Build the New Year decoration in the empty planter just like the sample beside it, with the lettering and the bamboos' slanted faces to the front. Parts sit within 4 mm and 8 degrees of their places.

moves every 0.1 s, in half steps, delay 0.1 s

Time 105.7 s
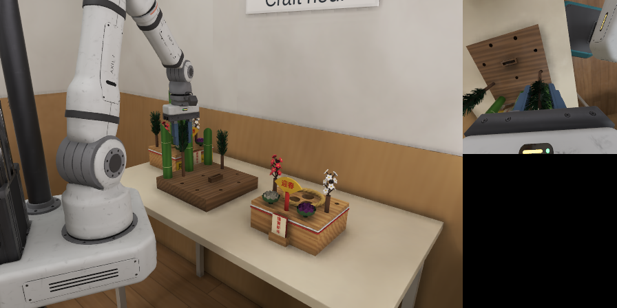C518 R463576519500600500419500442036e435466447

R596454489500524500500
R608472485499528502500
R612480480498530499500
R610486472498530499500
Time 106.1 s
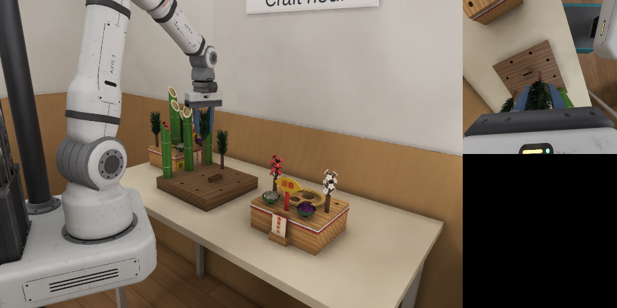C518 R484569516499600500409499458036e441466447

R607486465499530497500
R605486460500530500500
R604486454500530500500
R602486450498530499500
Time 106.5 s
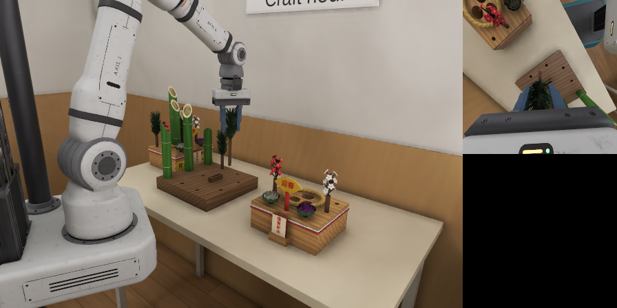C518 R506566508499600500402499478036e448468447

R600486449499532497500
R599486447499532497500
R597488443500530500500
R597486443500530500500
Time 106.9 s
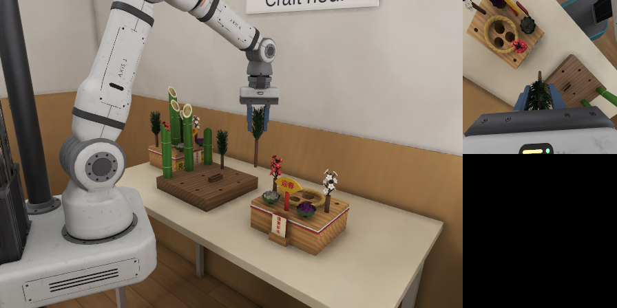C518 R526563497499600500400499500036e457470446

R595486442498530499500
R596486440498530499500
R595488439498530499500
R595492439501530498500
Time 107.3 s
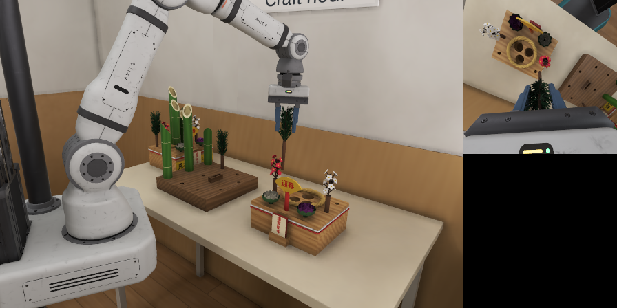C518 R545560485499600500402499521036e467474444

R595494439499530497500
R596498437498530499500
R595506439498530499500
R590522443500528500500
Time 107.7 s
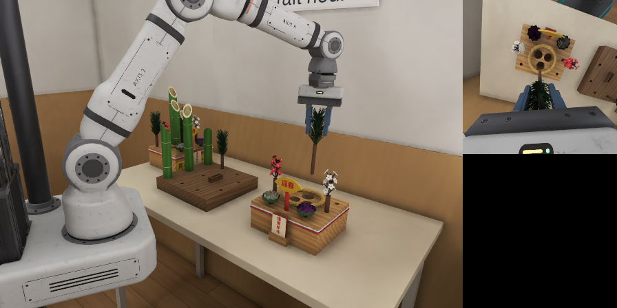C518 R565560472500600500409500541036e480481442

R579536448501526498500
R554546466500518500500
R527548484
R507536497498502499500
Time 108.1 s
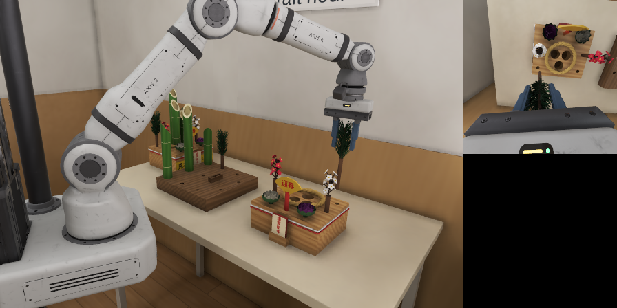C518 R577568465499600500415499553036e490488440

R500522500
R497510501
hold
hold
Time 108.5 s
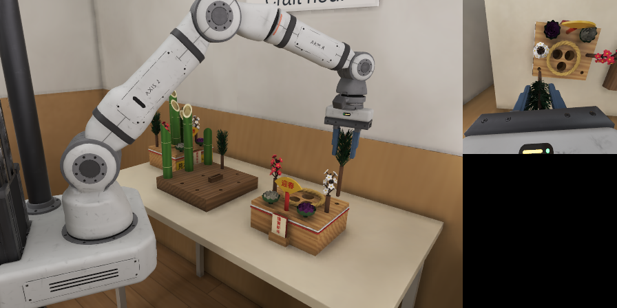C518 R577572465500600500415500553036e491489441

R500498500
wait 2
R497510493
R496522488
R497524489
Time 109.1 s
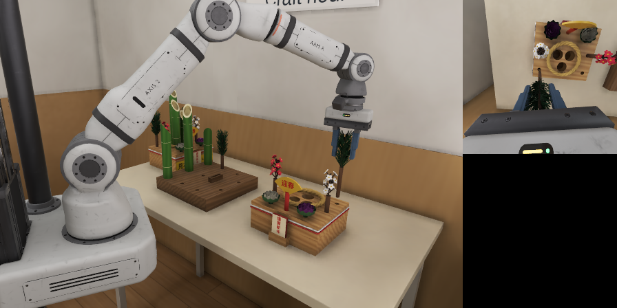C518 R576574463500600500415500553036e491488440

R499522494
R498520499
R498524499
R500532500
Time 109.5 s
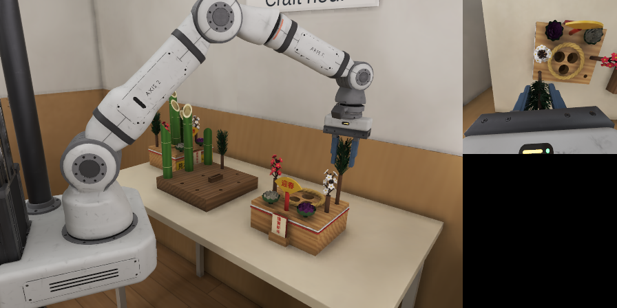C518 R576578463500600500415500553036e492489440

R500540500
R500540500
R498532499
R498518499
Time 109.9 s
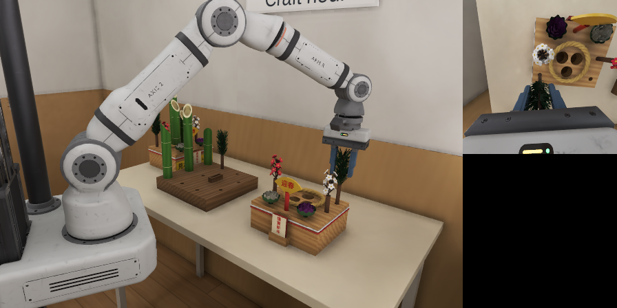C518 R576586463500600500415500553036e494491441

hold
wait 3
R500500500500500500516
hold
hold
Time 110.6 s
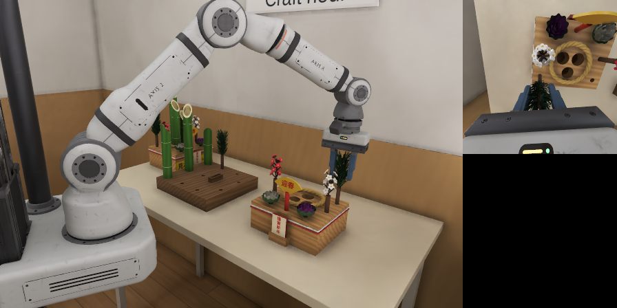C518 R576587463500600500415500553040e494492441

hold
hold
hold
hold
